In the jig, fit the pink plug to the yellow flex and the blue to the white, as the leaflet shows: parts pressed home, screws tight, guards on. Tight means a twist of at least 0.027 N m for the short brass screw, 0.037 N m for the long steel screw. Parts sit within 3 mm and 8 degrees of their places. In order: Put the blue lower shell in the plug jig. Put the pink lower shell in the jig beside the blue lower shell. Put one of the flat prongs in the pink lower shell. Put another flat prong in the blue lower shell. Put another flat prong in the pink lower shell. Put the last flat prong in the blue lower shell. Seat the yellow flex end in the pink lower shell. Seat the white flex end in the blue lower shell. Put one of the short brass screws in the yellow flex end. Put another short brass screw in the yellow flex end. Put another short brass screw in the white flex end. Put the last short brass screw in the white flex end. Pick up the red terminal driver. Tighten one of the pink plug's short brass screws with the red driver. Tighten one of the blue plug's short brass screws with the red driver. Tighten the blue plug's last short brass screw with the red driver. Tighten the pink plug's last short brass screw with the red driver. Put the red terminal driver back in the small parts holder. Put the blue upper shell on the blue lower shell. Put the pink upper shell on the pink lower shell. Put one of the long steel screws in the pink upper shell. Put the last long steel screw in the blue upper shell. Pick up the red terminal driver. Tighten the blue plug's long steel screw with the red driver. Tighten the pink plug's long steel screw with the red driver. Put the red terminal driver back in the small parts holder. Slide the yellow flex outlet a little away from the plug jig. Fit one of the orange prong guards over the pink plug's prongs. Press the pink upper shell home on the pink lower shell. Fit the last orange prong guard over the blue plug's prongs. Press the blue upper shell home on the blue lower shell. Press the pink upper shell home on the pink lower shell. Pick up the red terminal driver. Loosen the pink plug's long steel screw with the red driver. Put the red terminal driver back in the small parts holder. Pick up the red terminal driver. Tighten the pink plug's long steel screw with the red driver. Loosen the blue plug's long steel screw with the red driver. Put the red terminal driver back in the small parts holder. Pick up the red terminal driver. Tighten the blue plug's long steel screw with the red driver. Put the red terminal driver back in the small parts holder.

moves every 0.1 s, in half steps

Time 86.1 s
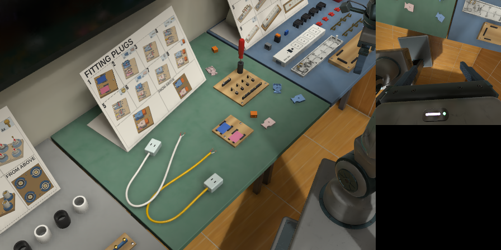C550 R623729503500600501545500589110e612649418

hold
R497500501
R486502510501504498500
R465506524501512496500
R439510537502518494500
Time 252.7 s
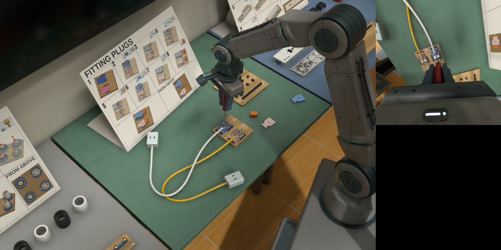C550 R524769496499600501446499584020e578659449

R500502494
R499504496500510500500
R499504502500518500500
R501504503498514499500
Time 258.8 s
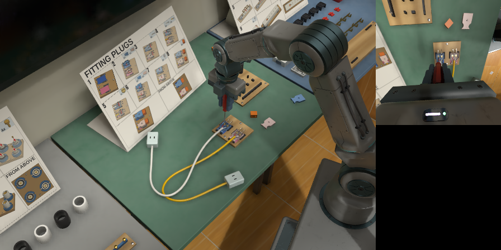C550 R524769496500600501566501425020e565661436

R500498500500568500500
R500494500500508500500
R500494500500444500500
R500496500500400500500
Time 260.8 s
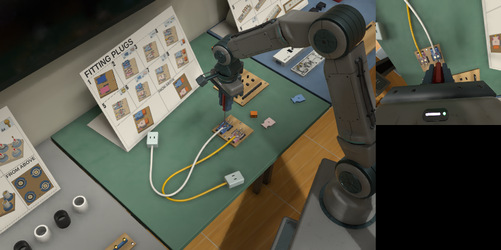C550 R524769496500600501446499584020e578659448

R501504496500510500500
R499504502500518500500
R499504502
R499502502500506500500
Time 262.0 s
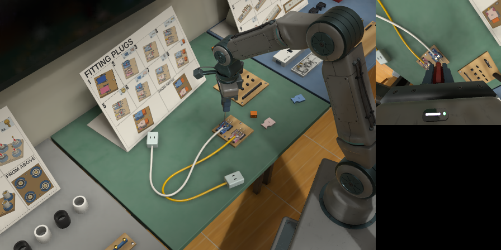C550 R524769496500600501496499600020e576659447

R499502502500628500500
R499502502500628500500
R499502502500628500500
R500504500502628501500
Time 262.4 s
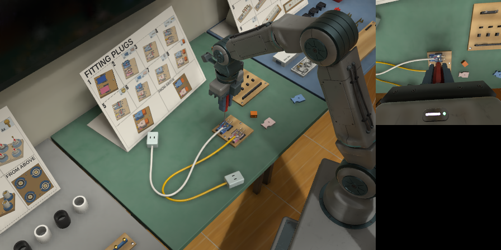C550 R524769496500600501576500565020e572660443

R500504500502628501500
R500502500500628500500
R499502502500628500500
R502504501500628500500
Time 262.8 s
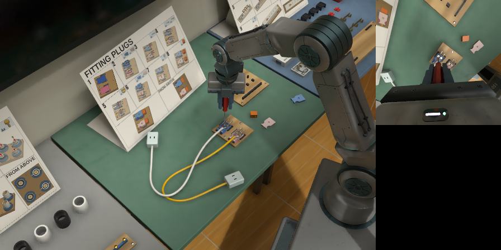C550 R524769496500600501598500482020e568660439

R502504501502628501500
R502504501500628500500
R500502500500620500500
R500502500500578500500
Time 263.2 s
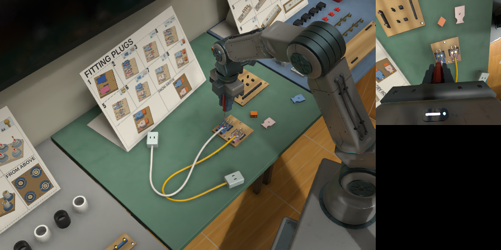C550 R524769496500600500558500419020e564661435

hold
R500502500500506500500
hold
hold
hold
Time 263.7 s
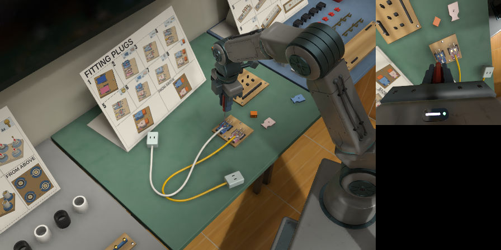C550 R524769496500600501546501411020e564661435

hold
R500502500500530500500
R500504500500558500500
R500504500500574500500
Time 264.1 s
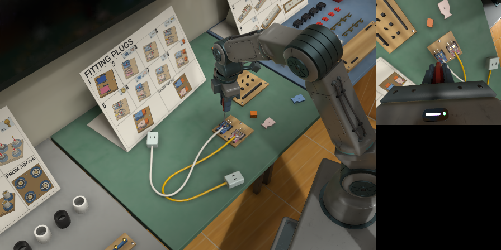C550 R524769496500600501523501403021e562662434

R500502500500570500500
R502502501500546500500
R502502501500520500500
hold
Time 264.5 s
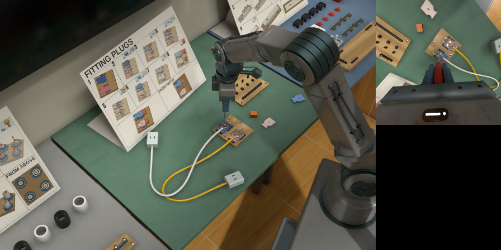C550 R524769496500600501497501400021e561662432

hold
R500502500500490500500
R500500500500480500500
R500494500500484500500
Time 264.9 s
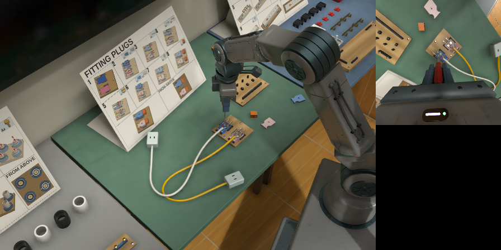C550 R524769496500600501505501400020e561662432

R500490500500486500500
R500488500500452500500
R500492500500408500500
R501494503500386500500
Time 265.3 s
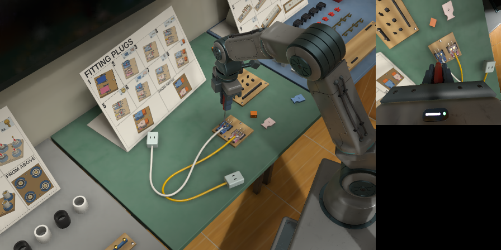C550 R524767496500600501547501412020e564661434

R502494501500382500500
R501496498500380500500
R501496498500380500500
R503498499498380499500
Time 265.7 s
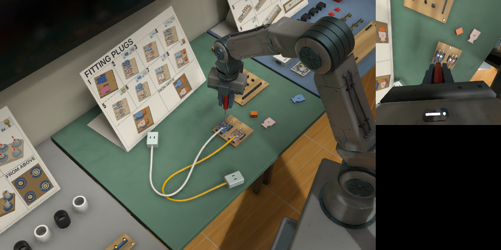C550 R524766496500600501597501477020e569659437

R503498497498380499500
R503498497500380500500
R503498497500382500500
R503500497500382500500
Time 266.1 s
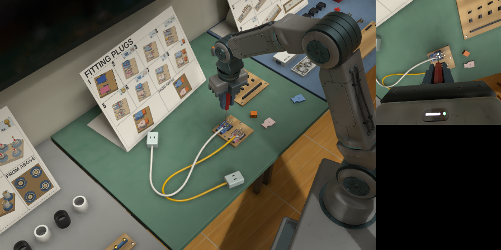C550 R525766495500600501582500557020e573658440

R503500497500380500500
R504500495500380500500
R504500495500380500500
R503502497500380500500
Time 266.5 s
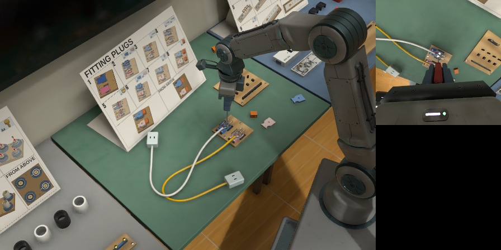C550 R525767494500600500521500598020e576658443

R503502497500380500500
R503504497500380500500
R503504499500380500500
R503504499500380500500
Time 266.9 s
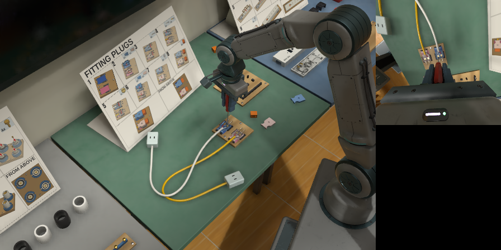C550 R526767494500600500432499573020e579658446

R501504498500388500500
R501502498500428500500
R500500500500472500500
hold
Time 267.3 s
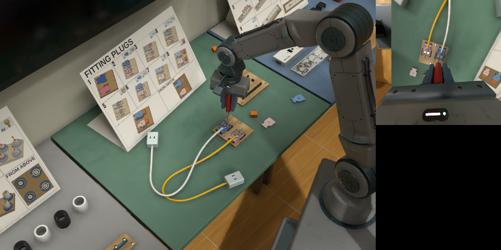C550 R526768494500600500408500539020e581658448

R500500500
R500500500500500500500
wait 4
R500502500500530500500
R499504502500554500500
R499504502500544500500
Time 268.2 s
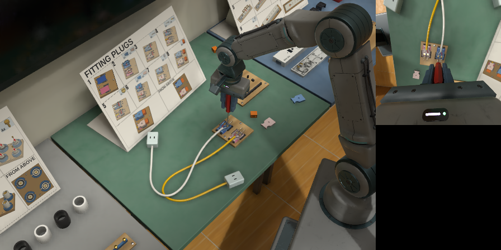C550 R526768494500600501414500550020e580658447

R500504500
R503504499
R503502497500500500500
R500502500
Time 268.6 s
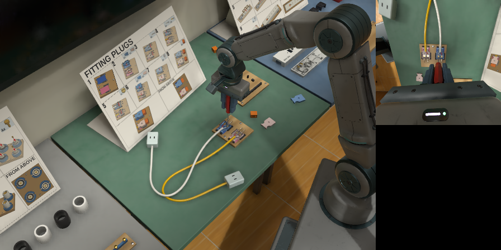C550 R526769494500600501421499561020e580658447

R497502501500502500500
R497502501500510500500
R500502500500516500500
R500502500500514500500
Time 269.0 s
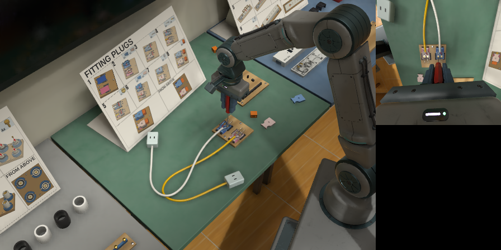C550 R526769494500600501425499566020e580658447

hold
hold
R500502500500546500500
R500502500500594500500
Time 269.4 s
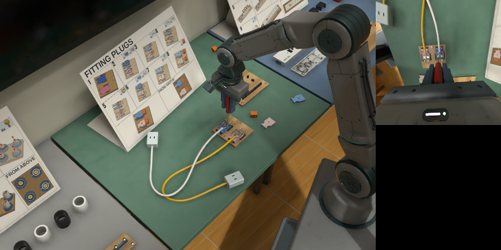C550 R526769494500600500434500575020e579658447

R500502500500618500500
R500502500500620500500
R500502500500622500500
R500502500500622500500
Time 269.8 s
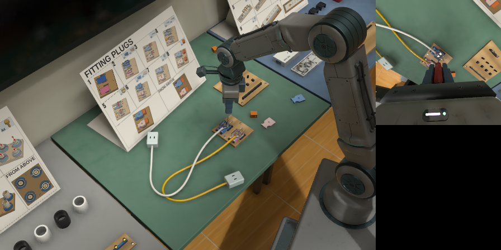C550 R526769494500600501512499599020e576658443

R500502500500620500500
R500502500500620500500
R500502500500620500500
R500502500500620500500
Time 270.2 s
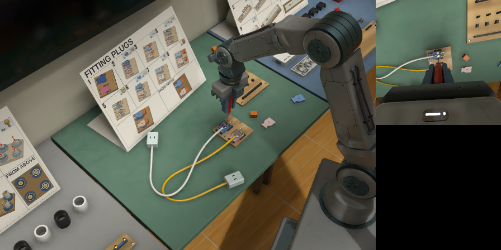C550 R526769494500600501583500556020e573658440

R500502500500620500500
R500502500500620500500
R500502500500620500500
R500502500500620500500
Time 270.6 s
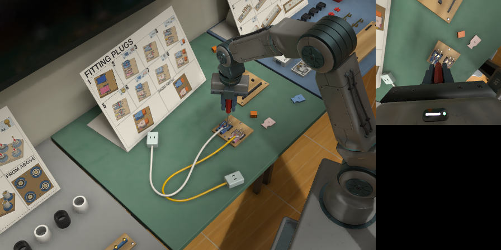C550 R526769494500600501599500485020e569659437

R500502500500620500500
R501502498500612500500
R501498498
R500494500500504500500
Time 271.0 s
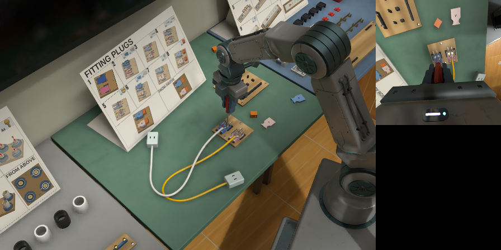C550 R526769494500600501557501418020e566660434

R502492501500442500500
R502496501500400500500
R500498500500378500500
R498498499500374500500
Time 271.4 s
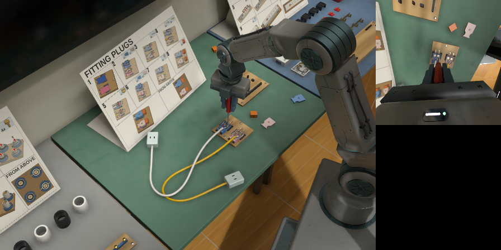C550 R526768494500600501593500464020e570659436

R500498500500374500500
R502500501500374500500
R499500502498374499500
R497500501500374500500
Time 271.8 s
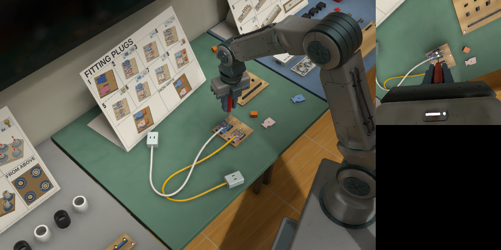C550 R526768494500600501586500551020e573658440

R500500500500374500500
R501500498500374500500
R500500500500374500500
R499500502500374500500
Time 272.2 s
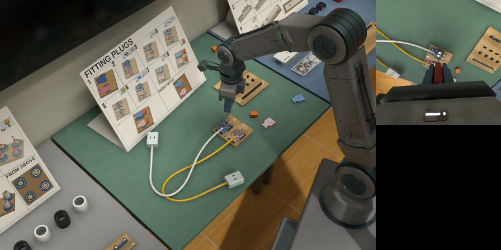C550 R526768494499600501514500599020e577658443

R500500500500374500500
R498502499500382500500
R498504499500424500500
R500504500500470500500
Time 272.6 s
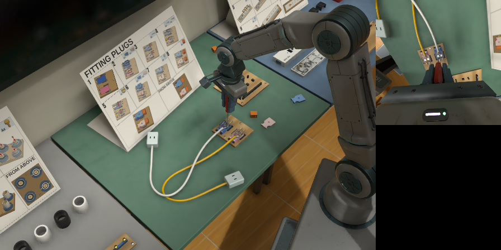C550 R526768494500600500442500581020e579658446

R503504497
R504502495
R501504496500510500500
R500504500500518500500
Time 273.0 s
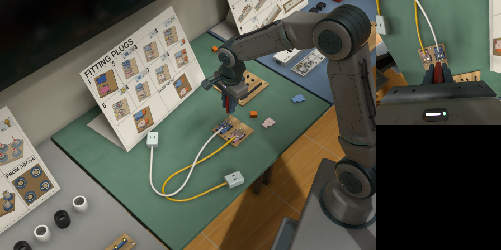C550 R526769494499600501440499580020e579658446

R499504502498514499500
hold
hold
R500502500
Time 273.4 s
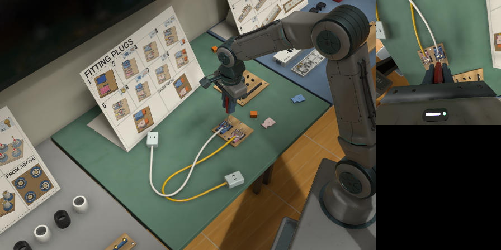C550 R526769494499600500447499585020e579658446

R500502500500510500500
R500502500500550500500
R500502500500596500500
R500502500500622500500
